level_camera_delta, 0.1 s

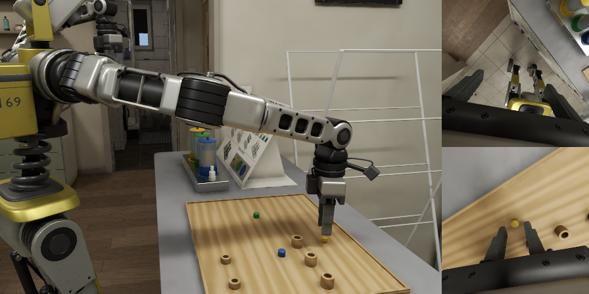R 229 364 711, 0 100 0, -10 0 -100, 32. L -380 53 1236, 0 100 0, 71 0 -70, 110. Base. Camera 414, 0 25 97, 100 0 0

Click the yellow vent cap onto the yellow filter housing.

R501518501 L500500500
